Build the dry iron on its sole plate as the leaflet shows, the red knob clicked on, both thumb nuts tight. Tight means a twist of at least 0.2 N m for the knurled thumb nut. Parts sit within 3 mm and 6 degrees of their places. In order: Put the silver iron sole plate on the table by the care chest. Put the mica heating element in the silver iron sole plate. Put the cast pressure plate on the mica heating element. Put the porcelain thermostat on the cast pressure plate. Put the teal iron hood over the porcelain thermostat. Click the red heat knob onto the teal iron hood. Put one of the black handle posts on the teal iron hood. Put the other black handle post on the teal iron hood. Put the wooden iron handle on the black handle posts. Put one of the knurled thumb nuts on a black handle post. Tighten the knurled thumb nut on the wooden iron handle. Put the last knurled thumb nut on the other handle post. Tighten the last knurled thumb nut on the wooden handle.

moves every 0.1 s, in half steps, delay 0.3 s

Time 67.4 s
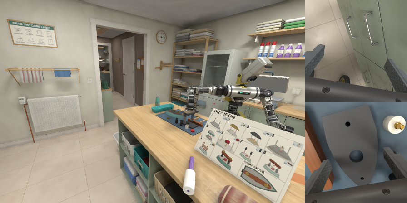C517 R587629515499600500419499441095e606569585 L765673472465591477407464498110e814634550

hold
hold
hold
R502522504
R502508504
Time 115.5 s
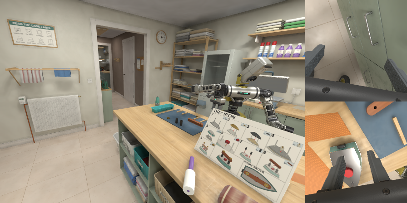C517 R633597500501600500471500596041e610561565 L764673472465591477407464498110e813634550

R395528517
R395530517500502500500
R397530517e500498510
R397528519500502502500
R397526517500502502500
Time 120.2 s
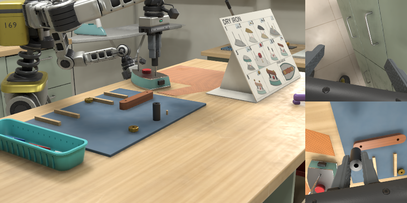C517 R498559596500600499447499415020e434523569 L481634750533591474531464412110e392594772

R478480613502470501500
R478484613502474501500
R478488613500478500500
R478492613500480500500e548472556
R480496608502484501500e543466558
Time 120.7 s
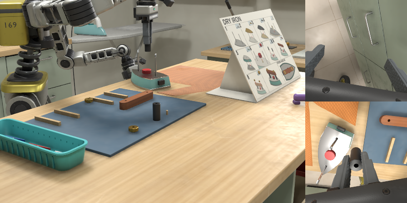C517 R492552626500600499475499403020e444519577 L481634750533591474531464412110e392594772

R483500596502488501500e539478557
R488510568502492501500e528496540
R493520538e515502523
R498520512
R499512502500498500500
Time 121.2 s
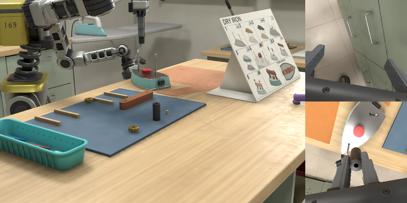C517 R487550654500600499491499400020e457513592 L481634750533591474531464412110e392594772

R500506500
hold
hold
hold
R498500499
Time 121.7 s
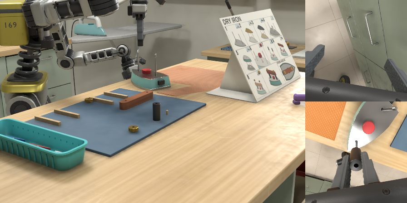C517 R486554659499600499494499400020e459514595 L481634750533591474531464412110e392594772

R496502501
R491504501
R491506501
R492506499
R494508500
R496508501
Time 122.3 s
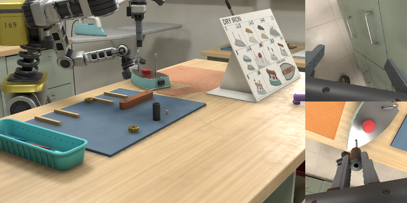C517 R485555660499600499494499400020e459514594 L481634750533591474531464412110e392594772

R498510499
R500510500
R500512500
R500508500501500498500
hold
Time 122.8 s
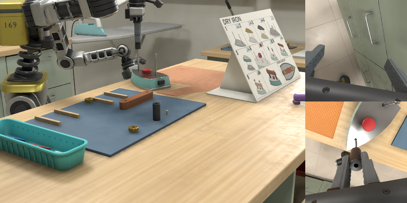C517 R483557660499600499494499400020e458515594 L481634750533591474531464412110e392594772

hold
hold
R500518500
R500536500
R500556500
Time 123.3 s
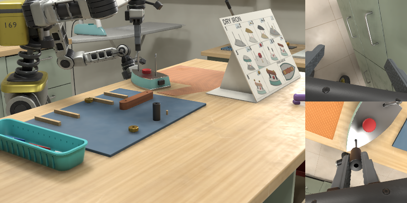C517 R483558660500600500494500400020e458516593 L481634750533591474531464412110e392594772

R500566500
R499566502
R500556500
R500540500
R500524500500500500516
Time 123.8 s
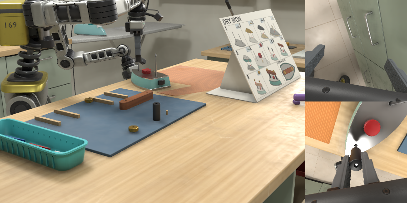C517 R483571660500600499494499400020e458521593 L481634750533591474531464412110e392594772

R500512500
hold
hold
hold
hold
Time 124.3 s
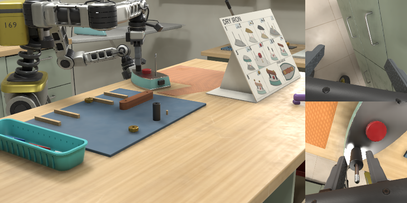C517 R483579660500600499494499400036e458525592 L481634750533591474531464412110e392594772

R500496500
R500484500
R500464500
R500434500e499466502
R501412498e499456504
R502412484e491458495
R502428465499500502505
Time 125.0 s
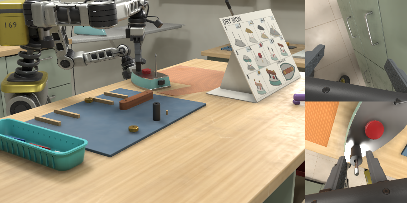C517 R483574660500600499494499400036e458524592 L481634750533591474531464412110e392594772

R507458432
R513486405500502500500
R514502390
R513504388
R512504390
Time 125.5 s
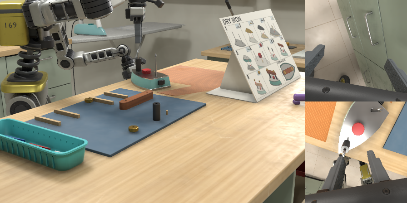C517 R485556649499600500493499400041e455516588 L481634750533591474531464412110e392595772

R513506388
R513512388500502500500
R514516390
R513518392
R513522392498502499500
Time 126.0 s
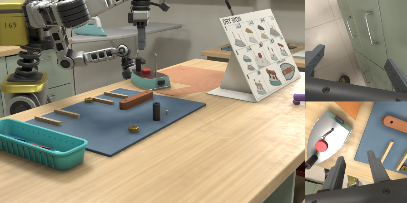C517 R488557619500600500493500400041e439520573 L481634750533591474531464412110e392595772

R514524390e463500485
R514526390
R513524392500502500500
R511526391
R513526392
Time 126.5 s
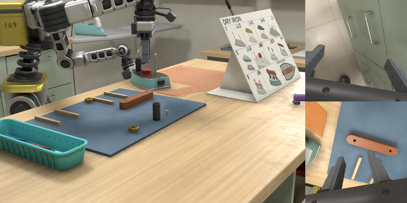C517 R492563590500600500491500400041e427523566 L481634750533591474531464412110e392595772

R513526392498502499500
R513526392
R514526397
R513530411
R510534431
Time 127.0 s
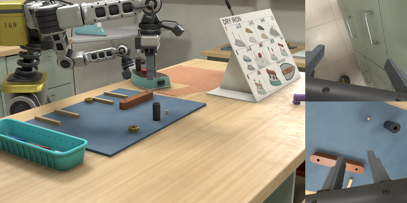C517 R495570561499600500490500401041e424524565 L481634750533591474531464412110e392595772

R508534454
R506530472
R505518487
R501508496500502500500
R502500501
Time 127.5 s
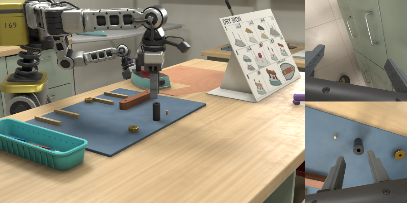C517 R498578542499600500490500401041e430526567 L481634750533591474531464412110e392595772

hold
R502500501
R504510501
R504522501
R504528501
R502528501
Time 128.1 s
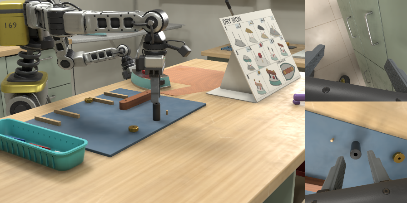C517 R498580541499600500489500401041e431526568 L481634750533591474531464412110e392595772

R500524500
R498522499
R500514500501500498500
hold
hold
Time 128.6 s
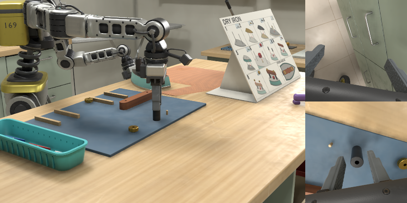C517 R499586541499600500489500401041e432528568 L481634750533591474531464412110e392595772

R500498500500500500467
hold
hold
R500500500
hold
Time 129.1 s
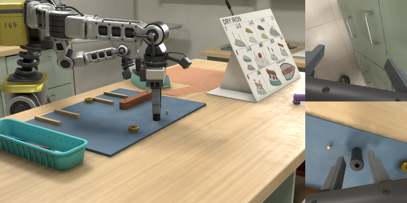C517 R499588541500600500489500401030e432529568 L481634750533591474531464412110e392595772

hold
R500484500
R500462500
R501430504500498500500e496474499 Le500498500
R501410515500496500500
R501414545500488500500
R502434577500480500500
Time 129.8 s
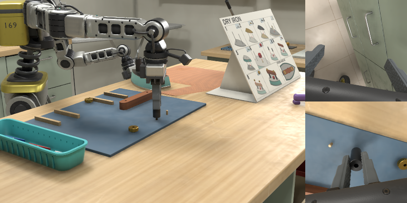C517 R499584541500600500489500401020e432528568 L481634750533591474531464412110e392595772

R503454599499474502500
R503466610499470502500
R505470615502468501500
R505470615502468501500
R505470615502470501500e521488512
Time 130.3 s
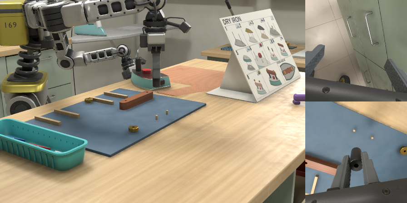C517 R499565556500600500502500400020e429523567 L481634750533591474531464412110e392594772

R505470615502470501500e524482515
R505470615502470501500e535482521
R504470614500470500500e540488525
R504474614500472500500e543490528
R504480614502474501500e545490533
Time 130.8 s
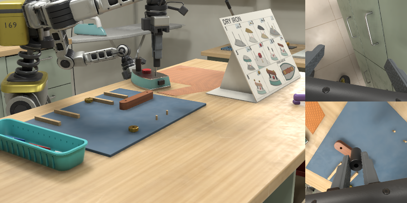C517 R500557586500600500530500405020e433520569 L481634750533591474531464412110e392595772

R505486615502478501500e551486542
R505492615500482500500e550484545
R505496610500486500500
R503500597500488500500
R503510567502492501500
